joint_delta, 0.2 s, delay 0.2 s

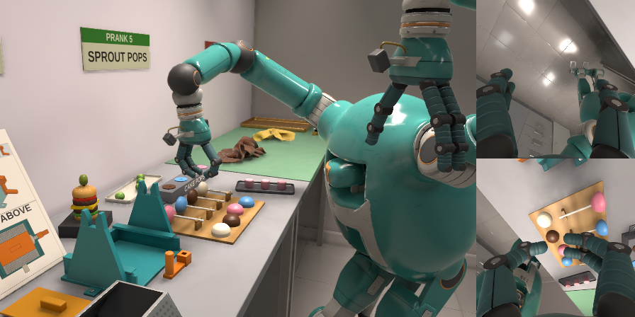R joints 144 42 -114 75 138 -82 109, 520 -51 998, -18 1 -98, 49 -87 -10, 21, tips 0 -20 129, 12 19 131, -12 19 131. L joints 47 135 -1 100 -44 103 -70, 345 398 1166, 0 0 -100, 0 -100 0, 126, tips 0 75 145, 12 -74 147, -12 -74 147. Torso joints 404. Base. Camera 758 812 1283, -35 -90 -26, -94 35 3

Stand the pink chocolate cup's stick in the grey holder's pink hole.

R483510484495507525654501t500500501i500500500m500500500 L497500501500500499500500 B500500500
